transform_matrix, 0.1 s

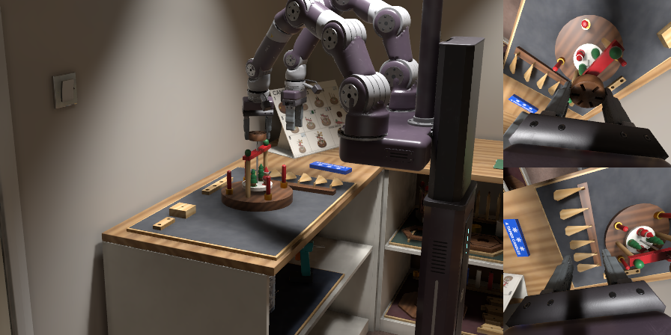R 418 -221 232, 0 1 -100, 3 100 1, 55. L 474 -41 231, 9 -15 -99, 86 52 0, 57. Base. Camera -409 1840 728, 42 -87 -28, -90 -43 0
right matrix: -1.000 0.030 -0.003 0.418 0.030 1.000 0.007 -0.221 0.004 0.007 -1.000 0.232; gripper: 0.055
left matrix: -0.508 0.857 0.090 0.474 0.844 0.516 -0.146 -0.041 -0.172 0.002 -0.985 0.231; gripper: 0.057
base: 0.000 0.000 0.000

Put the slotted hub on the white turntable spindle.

right matrix: -1.000 0.030 -0.003 0.418 0.030 1.000 0.006 -0.221 0.004 0.006 -1.000 0.232
left gripper: 0.068
